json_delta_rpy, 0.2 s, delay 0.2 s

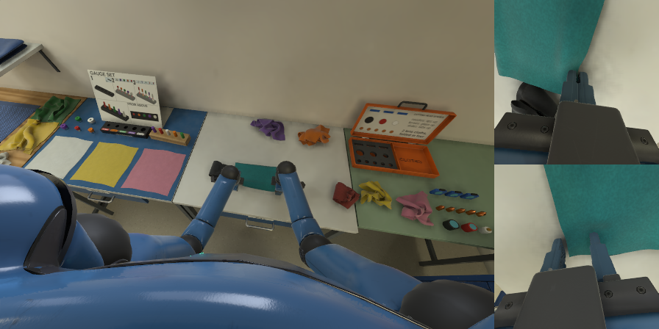R 514 -79 816, 7 0 -100, 100 0 7, 36. L 508 142 817, 29 0 -96, -96 0 -29, 4. Base. Head 10 58. Camera 97 12 1689, 52 9 -85, 17 -98 0

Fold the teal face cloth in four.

{"right": {"position": {"x": 2.2, "y": 0.8, "z": 0.8}, "rotation": {"roll": 0.0, "pitch": 0.1, "yaw": 0.0}, "grip": 0.24}, "left": {"grip": 0.06}}
